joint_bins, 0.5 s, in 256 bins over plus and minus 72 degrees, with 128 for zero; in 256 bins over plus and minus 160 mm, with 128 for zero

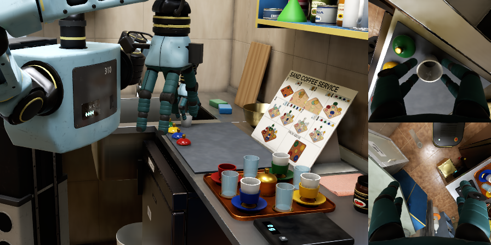R joints 149 52 -123 99 125 -102 -50, 423 -265 335, 0 0 -100, 0 100 0, 112, tips 19 -66 131, 19 66 131, -19 66 131, -19 -66 131. L joints 75 122 -99 63 -73 75 7, 66 756 60, 0 0 -100, 37 93 0, 45, tips 18 30 131, 19 -31 131, -19 -31 131, -19 31 132. Torso joints 735. Base. Camera 709 -939 526, -35 90 -27, 93 37 3

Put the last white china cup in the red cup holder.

128 128 128 128 128 128 128 255 128 128 128 128 128 128 128 128 128 128 128 128 128 127 128 127 128 128 128 45 128 125 128 128 134 128 128 134 128 128 121 128 128 128 128 128
